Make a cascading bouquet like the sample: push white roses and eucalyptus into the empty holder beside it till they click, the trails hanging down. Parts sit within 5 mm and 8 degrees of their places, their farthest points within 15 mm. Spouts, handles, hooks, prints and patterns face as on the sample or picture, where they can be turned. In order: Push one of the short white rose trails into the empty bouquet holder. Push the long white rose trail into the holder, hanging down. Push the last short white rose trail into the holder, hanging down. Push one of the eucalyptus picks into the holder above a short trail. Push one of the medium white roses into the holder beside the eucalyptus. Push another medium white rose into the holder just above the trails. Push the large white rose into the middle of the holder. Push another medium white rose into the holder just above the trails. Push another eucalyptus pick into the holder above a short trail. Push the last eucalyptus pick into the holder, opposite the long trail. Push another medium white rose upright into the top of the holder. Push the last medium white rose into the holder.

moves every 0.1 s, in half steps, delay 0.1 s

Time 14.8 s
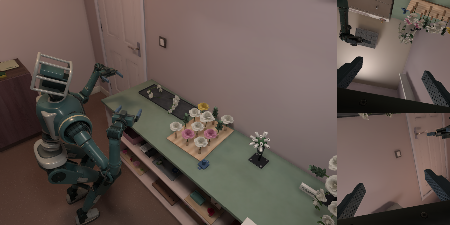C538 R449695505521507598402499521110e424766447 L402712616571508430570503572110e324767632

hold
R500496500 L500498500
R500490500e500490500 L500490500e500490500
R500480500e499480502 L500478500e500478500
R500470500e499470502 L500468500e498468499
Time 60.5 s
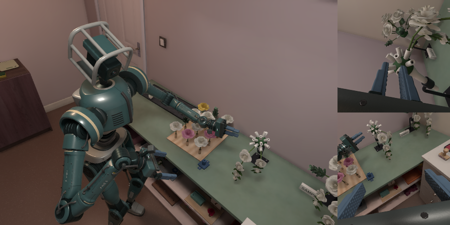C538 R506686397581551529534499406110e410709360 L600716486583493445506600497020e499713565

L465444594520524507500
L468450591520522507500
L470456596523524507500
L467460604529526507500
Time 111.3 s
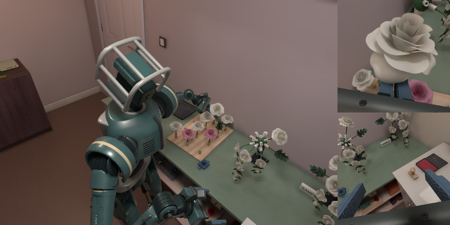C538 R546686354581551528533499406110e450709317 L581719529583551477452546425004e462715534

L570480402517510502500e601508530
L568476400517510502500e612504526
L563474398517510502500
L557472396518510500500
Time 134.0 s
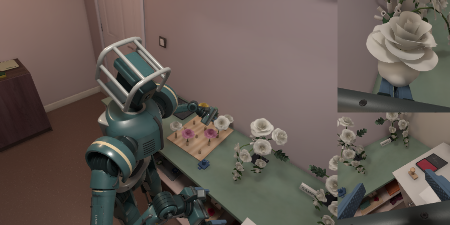C538 R546686354581551528533499406110e450709317 L588722500588532464453572449004e468724526

L534480418500536463500
L537476434496538468500e559478554
L543474442492536472500e571502522
L553470440493534475500e587528486
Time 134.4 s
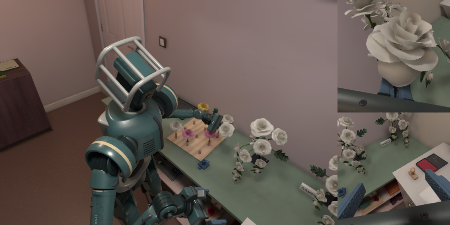C538 R546686354581551528533499406110e450709317 L596717485581509442460582458004e479722533

L558470437493530478500e594538468
L549482450496518486500e573524474
L532494469
L515500486
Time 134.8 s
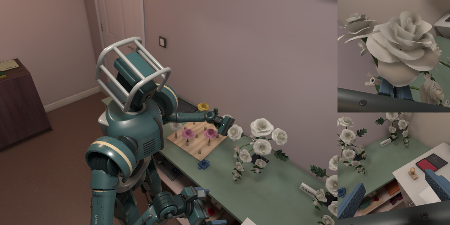C538 R546686354581551528533499406110e450709317 L606712475572499430464585461004e495728528

hold
hold
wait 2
L504496490
L510494479
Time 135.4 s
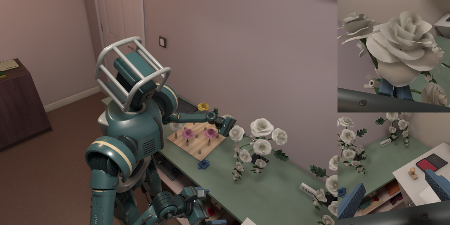C538 R546686354581551528533499406110e450709317 L607713474572499431464585461004e496728528

L514494475500502500500
L514496478
L512498484
L508500491
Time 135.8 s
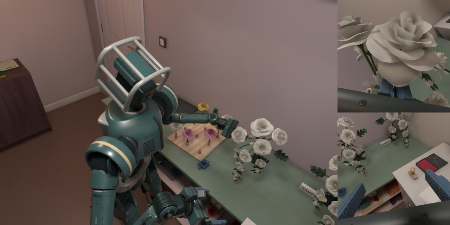C538 R546686354581551528533499406110e450709317 L609711470571499430463585461004e499728528

L510502498
L511504502
L514508505
L516512506
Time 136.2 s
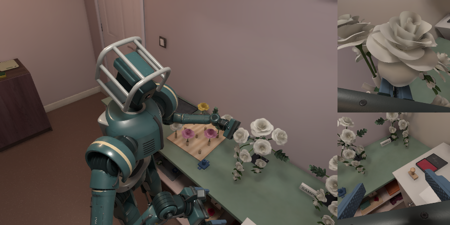C538 R546686354581551528533499406110e450709317 L611712469571499430463585461004e502728527

L519510506
L519510506
L516510506
L516510506
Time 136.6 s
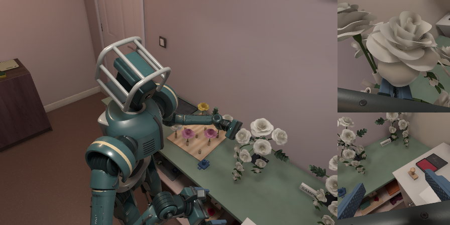C538 R546686354581551528533499406110e450709317 L615714470572499430463585461004e504729525

L519512506
L520512507
L522512506
hold
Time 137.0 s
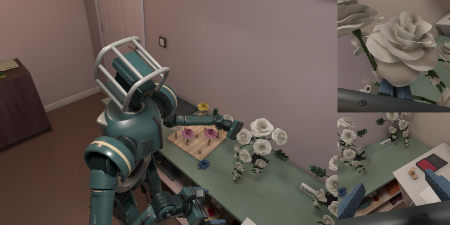C538 R545685354581551528533499406110e450709317 L616715471571499429463585461004e506729523

L522512506
hold
L520512504
L510506504500498500500
L500500500500500500516
L498498499
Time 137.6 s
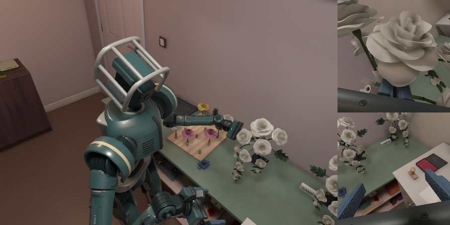C538 R545686354581551528533499406110e450709317 L616715471571499429463585461004e505729524

hold
hold
hold
hold
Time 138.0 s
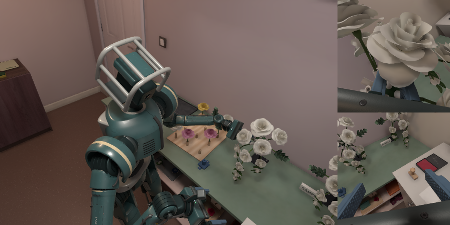C538 R546686354581551528533499406110e450709317 L616715470571499429463585461020e505729524

L485500514
L472502529
L463502539499500502500
L462504547499498504500e455492522
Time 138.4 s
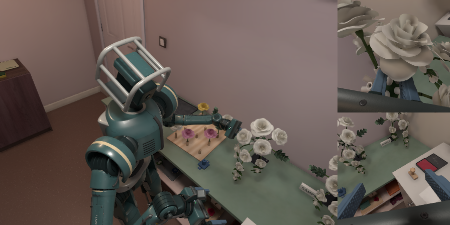C538 R546686354581551528533499406110e450709317 L613715473571499429463585461020e502729525

L466510558498494511500e452484530
L472518571497490519500e454476534
L475526592493486529500e452466543
L473534610493482536500
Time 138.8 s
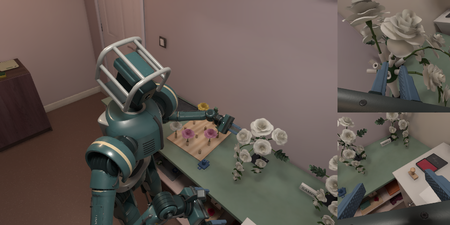C538 R546686354581551528533499406110e450709317 L606718488574505433456580458020e490724533

L472538617492480543500
L471540615490480542500
L465538613486482538500
L455538609481484534500e462468520
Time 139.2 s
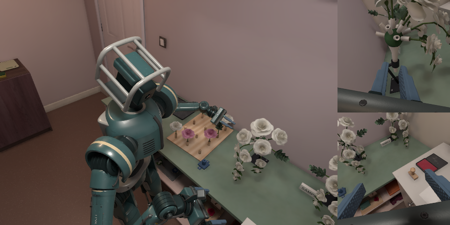C538 R546686354581551528533499406110e450709317 L600726512579524443442561446020e480715542

L442538600479486524500e452484500
L432540590480484514500e446504480
L430552583480482511500e448512471
L437566578481480515500
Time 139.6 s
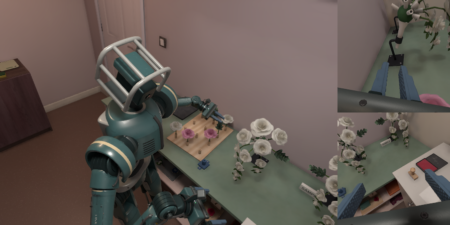C538 R546686354581551528533499406110e450709317 L589733531580529447440543433020e472713541

L451582574480484523500
L466594569478490528500
L481600558477494533500
L495598546477496533500e560498523
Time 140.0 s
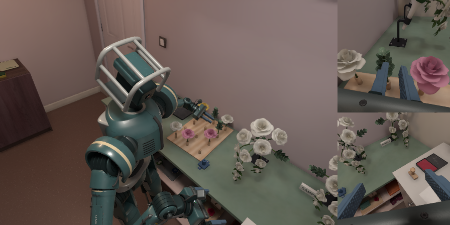C538 R546686354581551528533499406110e450709317 L578749547581534452443523421020e470715538

L509578524483498525500e559500517
L519556506491498516500e549504508
L522534493496500507500
L520520489
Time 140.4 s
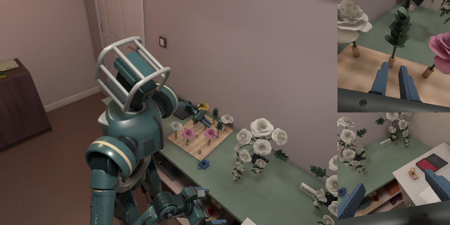C538 R546686354581551528533499406110e450709317 L580767553575542448442501418020e483716541

L512508492
hold
hold
L500500500
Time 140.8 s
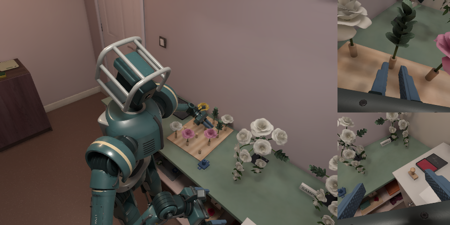C538 R546686354581551528533499406110e450709317 L582769552574542448442501419020e485717541

L501500498
L511502494
L520506486
L531508479
L535510475
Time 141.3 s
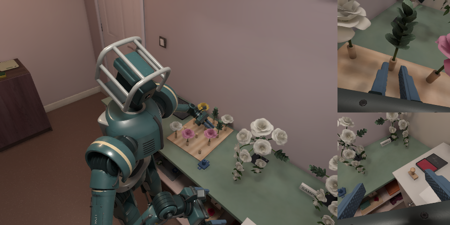C538 R546686354581551528533499406110e450709317 L585769550574542448442501418020e487718540

L535510475
L530508478
L524506484
L518504489
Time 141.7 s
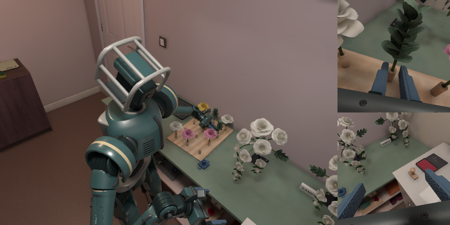C538 R546686354581551528533499406110e450709317 L592771545574542448442501418020e491719539

L509504492
hold
L500500500
L499498502500498500480
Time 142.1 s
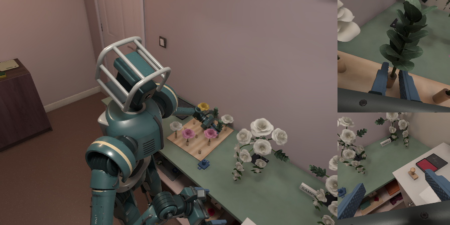C538 R546686354581551528533499406110e450709317 L594772544574542448442501418020e493720538

hold
hold
hold
hold
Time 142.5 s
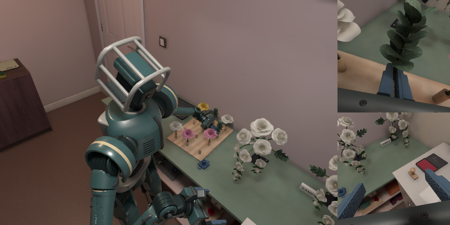C538 R546686354581551528533499406110e450709317 L594772544575542449443501418004e492720538

hold
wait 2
L500482500
L500464500e483480520
L500448500e478474526
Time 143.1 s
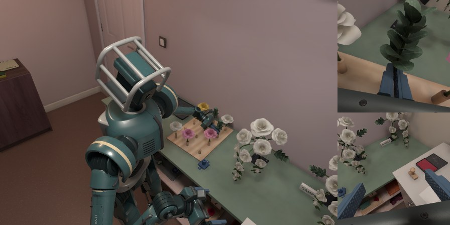C538 R546686354581551528533499406110e450709317 L594768544575542449443501418004e490718540

L501438498
L505430497503500500500
L511426494510498495500
L527424478522494487500
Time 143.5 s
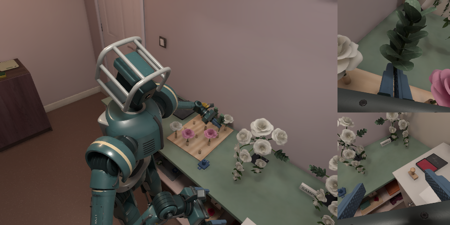C538 R546686354581551528533499406110e450709317 L595754543575543450443504418004e485712545

L543422463536492481500
L555420450541492472500e495466524
L557426438539492468500
L551438436530496468500
